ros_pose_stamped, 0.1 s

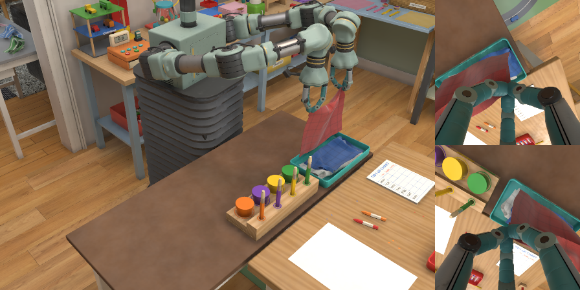R 587 -27 262, 8 -11 -99, 12 99 -10, 0, tips 0 -5 147, 8 2 147, -7 2 147. L 600 196 253, 10 6 -99, 10 99 7, 0, tips 0 6 145, 6 -3 143, -9 -4 143. Base. Camera 1139 -1188 1009, -52 62 -59, 77 63 -1
right_pose: {position: {x: 0.5874, y: -0.0275, z: 0.2616}, orientation: {x: 0.058, y: 0.996, z: -0.053, w: 0.042}}
right_gripper: {position: 0.0000}
right_thumb: {thumb_x: 0.0000, thumb_y: -0.0050, thumb_z: 0.1466}
right_index: {index_x: 0.0076, index_y: 0.0024, index_z: 0.1470}
right_middle: {middle_x: -0.0069, middle_y: 0.0022, middle_z: 0.1474}
left_pose: {position: {x: 0.6003, y: 0.1964, z: 0.2530}, orientation: {x: 0.053, y: 0.997, z: 0.033, w: 0.047}}
left_gripper: {position: 0.0000}
left_thumb: {thumb_x: 0.0000, thumb_y: 0.0058, thumb_z: 0.1446}
left_index: {index_x: 0.0060, index_y: -0.0028, index_z: 0.1434}
left_middle: {middle_x: -0.0086, middle_y: -0.0044, middle_z: 0.1433}
base: {forward: 0.0000, left: 0.0000, turn_left: 0.000}

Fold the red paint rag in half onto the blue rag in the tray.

right_pose: {position: {x: 0.5937, y: -0.0291, z: 0.2613}, orientation: {x: 0.058, y: 0.996, z: -0.054, w: 0.043}}
right_gripper: {position: 0.0284}
right_thumb: {thumb_x: 0.0000, thumb_y: 0.0171, thumb_z: 0.1316}
right_index: {index_x: -0.0219, index_y: -0.0125, index_z: 0.1238}
right_middle: {middle_x: 0.0219, middle_y: -0.0131, middle_z: 0.1240}
left_pose: {position: {x: 0.5971, y: 0.1946, z: 0.2471}, orientation: {x: 0.053, y: 0.997, z: 0.033, w: 0.047}}
left_gripper: {position: 0.0008}
left_thumb: {thumb_x: 0.0000, thumb_y: -0.0065, thumb_z: 0.1374}
left_index: {index_x: -0.0100, index_y: 0.0061, index_z: 0.1322}
left_middle: {middle_x: 0.0062, middle_y: 0.0038, middle_z: 0.1340}
